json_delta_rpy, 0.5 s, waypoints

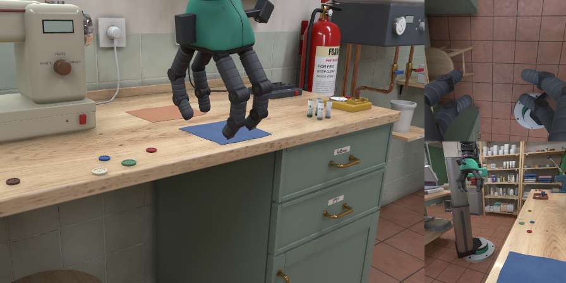R -200 -782 152, -5 -16 -99, -73 67 -7, 74, tips 18 -50 147, 18 40 143, -18 40 143, -18 -40 143. Camera -254 -234 289, 11 -95 -30, -99 -12 3

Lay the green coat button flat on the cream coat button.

{"arm": {"position": {"x": 16.8, "y": -11.3, "z": 6.2}, "rotation": {"roll": -1.7, "pitch": 8.6, "yaw": 34.0}, "grip": 0.35, "thumb": {"thumb_x": 0.0, "thumb_y": 20.2, "thumb_z": -15.9}, "index": {"index_x": 0.0, "index_y": -11.6, "index_z": -11.8}, "middle": {"middle_x": 0.0, "middle_y": -11.6, "middle_z": -11.8}, "ring": {"ring_x": 0.0, "ring_y": 11.6, "ring_z": -11.8}}}
